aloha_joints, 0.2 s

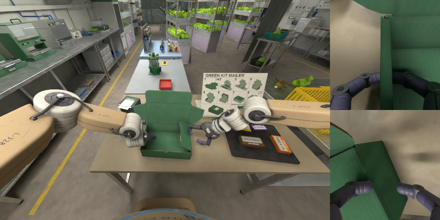R joints 87 42 -108 103 -39 -1 -90, 420 -154 76, 18 49 -85, -49 -70 -51, 36, tips 0 -27 131, 0 26 131. L joints 84 6 -121 91 -53 -41 -101, 467 112 10, 55 -1 -83, -4 -100 -2, 4, tips 0 13 130, 0 -7 131. Torso joints 521. Base. Head 0 44. Camera 101 -2 595, 72 0 -70, 0 -100 0
[1.462, 0.112, -2.109, 1.585, -0.933, -0.714, -1.757, 0.03, 0.000, 0.013, 0.130, 0.000, -0.007, 0.131, 1.511, 0.741, -1.888, 1.803, -0.681, -0.026, -1.567, 0.29, 0.000, -0.027, 0.131, 0.000, 0.026, 0.131, 0.521, 0.000, 0.000, 0.000, 0.001, 0.769]

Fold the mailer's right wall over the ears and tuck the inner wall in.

[1.442, 0.103, -2.129, 1.578, -0.908, -0.761, -1.756, 0.00, 0.000, 0.002, 0.122, 0.000, 0.013, 0.117, 1.527, 0.664, -1.905, 1.821, -0.680, -0.134, -1.655, 0.30, 0.000, -0.029, 0.132, 0.000, 0.026, 0.130, 0.521, 0.000, 0.000, 0.000, -0.002, 0.768]
